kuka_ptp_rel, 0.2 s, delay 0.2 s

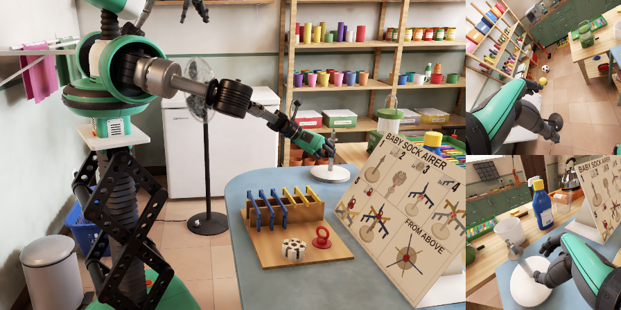R joints 73 51 -98 82 18 -61 160, 646 -362 117, 71 13 -69, 18 -98 0, 39, tips 15 20 124, 24 74 125, 6 75 125, -10 40 66, -21 39 60. L joints 105 52 -48 98 78 -114 38, 435 260 571, 1 0 -100, -100 0 -1, 96, tips 15 12 123, 21 -106 124, 4 -106 125, -13 -107 122, -28 -104 102. Torso joints 367. Base. Camera -300 -1296 585, 48 81 -35, 86 -51 -1

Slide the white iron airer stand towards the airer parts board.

R: PTP_REL {A1 -0.20, A2 -0.25, A3 0.22, A4 -0.43, A5 -0.04, A6 0.16, A7 -0.12}
R: GRIP(39.8)
L: PTP_REL {A1 0.00, A2 -0.07, A3 -0.05, A4 -0.11, A5 -0.07, A6 0.03, A7 -0.05}
